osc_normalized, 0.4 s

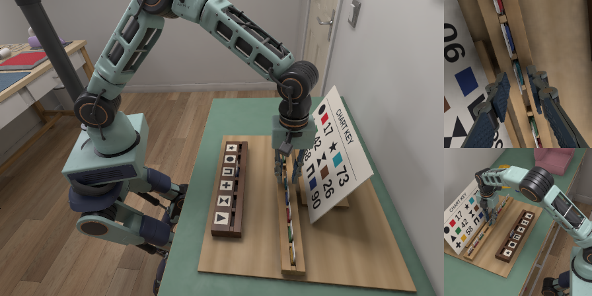R 530 -236 69, 1 -1 -100, -97 26 -1, 28. Camera 333 -673 592, 4 75 -66, 99 -14 -9

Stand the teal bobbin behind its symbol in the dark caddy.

[0.000, 0.000, -0.003, 0.000, 0.000, 0.000, 1.00]
